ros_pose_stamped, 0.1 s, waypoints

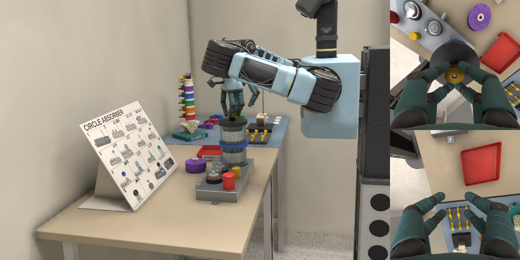R 360 -299 219, 1 1 -100, 99 -11 1, 33, tips 19 -25 131, 19 25 131, -19 25 131, -19 -25 131. L 364 -70 223, 0 0 -100, 59 -81 0, 11, tips 20 12 130, 19 -16 130, -19 -4 130, -19 3 129. Base. Camera 69 1327 506, 29 -93 -23, -96 -29 -5
right_pose: {position: {x: 0.3600, y: -0.2993, z: 0.2195}, orientation: {x: 0.746, y: 0.666, z: 0.007, w: 0.001}}
right_gripper: {position: 0.0331}
right_thumb: {thumb_x: 0.0185, thumb_y: -0.0247, thumb_z: 0.1310}
right_index: {index_x: 0.0186, index_y: 0.0246, index_z: 0.1307}
right_middle: {middle_x: -0.0186, middle_y: 0.0248, middle_z: 0.1309}
right_ring: {ring_x: -0.0186, ring_y: -0.0245, ring_z: 0.1309}
left_pose: {position: {x: 0.3643, y: -0.0698, z: 0.2231}, orientation: {x: -0.950, y: -0.311, z: 0.001, w: 0.001}}
left_gripper: {position: 0.0114}
left_thumb: {thumb_x: 0.0198, thumb_y: 0.0120, thumb_z: 0.1302}
left_index: {index_x: 0.0186, index_y: -0.0156, index_z: 0.1301}
left_middle: {middle_x: -0.0186, middle_y: -0.0036, middle_z: 0.1296}
left_ring: {ring_x: -0.0186, ring_y: 0.0028, ring_z: 0.1290}
base: {forward: 0.0000, left: 0.0000, turn_left: 0.000}

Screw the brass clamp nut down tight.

right_pose: {position: {x: 0.3611, y: -0.2982, z: 0.2194}, orientation: {x: 0.744, y: 0.668, z: 0.005, w: -0.002}}
right_gripper: {position: 0.0344}
right_thumb: {thumb_x: 0.0183, thumb_y: -0.0257, thumb_z: 0.1305}
right_index: {index_x: 0.0186, index_y: 0.0256, index_z: 0.1305}
right_middle: {middle_x: -0.0186, middle_y: 0.0245, middle_z: 0.1308}
right_ring: {ring_x: -0.0186, ring_y: -0.0240, ring_z: 0.1310}
left_pose: {position: {x: 0.3673, y: -0.0653, z: 0.2236}, orientation: {x: -0.996, y: 0.089, z: -0.001, w: -0.001}}
left_gripper: {position: 0.0000}
left_thumb: {thumb_x: 0.0186, thumb_y: -0.0008, thumb_z: 0.1244}
left_index: {index_x: 0.0196, index_y: 0.0056, index_z: 0.1202}
left_middle: {middle_x: -0.0176, middle_y: 0.0106, middle_z: 0.1216}
left_ring: {ring_x: -0.0176, ring_y: -0.0092, ring_z: 0.1220}
base: {forward: 0.0001, left: -0.0001, turn_left: 0.000}
